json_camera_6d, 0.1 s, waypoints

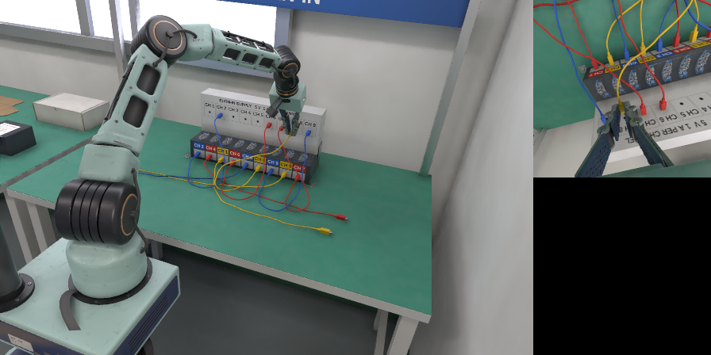R 79 -157 1277, 12 52 85, -94 -22 26, 11. Base. Camera 674, 6 -86 -50
{"arm": {"position": [0.079, -0.157, 1.277], "rotation": [-0.325, 0.827, -0.459, -0.938, -0.222, 0.265], "gripper": 0.011}, "base": [0.000, 0.000, 0.000]}

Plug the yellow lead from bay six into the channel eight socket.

{"arm": {"position": [0.087, -0.164, 1.290], "rotation": [-0.316, 0.829, -0.461, -0.942, -0.218, 0.255], "gripper": 0.000}, "base": [-0.001, 0.000, 0.000]}
